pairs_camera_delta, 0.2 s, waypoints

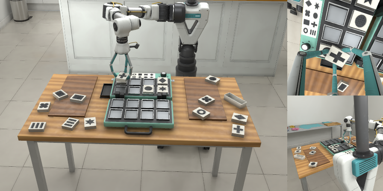R -114 -113 1815, 0 85 53, -29 51 -81, 55, tips 0 -30 198, 32 16 199, -32 16 199. Base. Camera 976, 0 -85 -53

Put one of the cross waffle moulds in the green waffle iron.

position x=+44 y=+23 z=-28 rotation rx=-0.6 ry=-8.0 rz=-5.2 grip=-15 thumb thumb_x=+0 thumb_y=+10 thumb_z=-2 index index_x=-22 index_y=-8 index_z=-5 middle middle_x=+22 middle_y=-8 middle_z=-5 | base forward=+0 left=+0 turn_left=+0.0
